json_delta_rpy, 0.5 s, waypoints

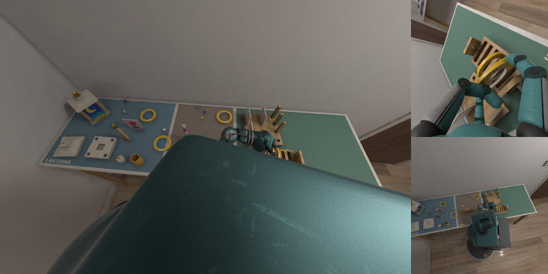R -175 -402 154, -75 -16 -64, 62 14 -77, 90, tips 0 28 102, 56 32 154, -58 34 154. Base. Head -72 61. Camera 50 -62 740, 15 -46 -88, -95 -31 0

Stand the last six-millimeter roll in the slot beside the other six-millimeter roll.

{"arm": {"position": {"x": 0.1, "y": -0.6, "z": -23.5}, "rotation": {"roll": 0.0, "pitch": -0.5, "yaw": 0.0}, "grip": 0.51, "thumb": {"thumb_x": 0.0, "thumb_y": -0.1, "thumb_z": 0.1}, "index": {"index_x": -17.1, "index_y": -9.5, "index_z": 0.8}, "middle": {"middle_x": 16.6, "middle_y": -9.8, "middle_z": 1.1}}, "base": {"forward": 0.1, "left": 0.0, "turn_left": 0.0}}
